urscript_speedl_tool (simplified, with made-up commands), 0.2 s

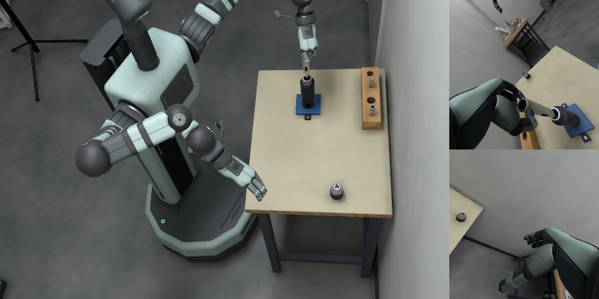R -142 1215 631, 0 100 0, 86 0 -51, 81, tips 13 -10 103, 18 89 104, 3 90 105, -11 90 102. L 48 1341 1146, 0 100 -1, -10 1 100, 11, tips 14 -23 91, 14 -54 92, 5 -38 53, -9 -36 47. Base. Camera 1611, -14 84 52, 99 16 0

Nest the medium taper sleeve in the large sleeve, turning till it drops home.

right: speedl(in_tool([0.000, 0.000, 0.000, 0.00, 0.00, 0.00]), a=5)
right: rq_move(0)
right: set_thumb([0.000, 0.000, 0.000])
right: set_index([0.000, 0.000, 0.000])
right: set_middle([0.000, 0.000, 0.000])
right: set_ring([0.000, 0.000, 0.000])
left: speedl(in_tool([-0.005, -0.006, 0.041, 0.01, 0.03, 0.00]), a=5)
left: rq_move(255)
left: set_thumb([0.000, 0.000, 0.000])
left: set_index([0.000, 0.000, 0.000])
left: set_middle([0.000, 0.000, 0.000])
left: set_ring([0.000, 0.000, 0.000])
set_base([0.000, 0.000, 0.00])
